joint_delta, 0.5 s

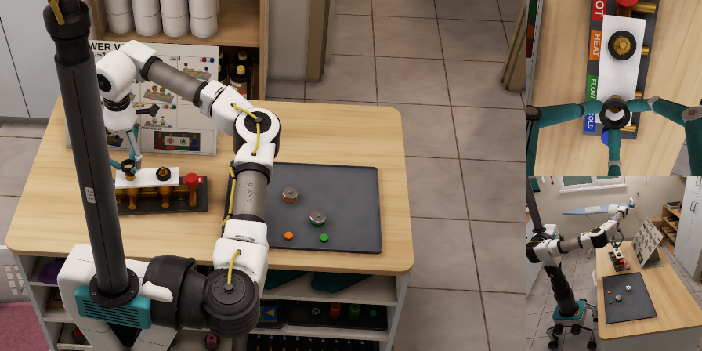R joints 102 -1 -86 70 -84 96 79, 506 180 129, 0 1 -100, -99 13 0, 31, tips 0 -22 199, 20 11 199, -18 11 199. Torso joints 302. Base. Camera -690 -415 1495, 66 14 -74, 21 -98 1

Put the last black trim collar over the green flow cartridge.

R476504484513483477505485t500509498i487493496m513494496 B500500500
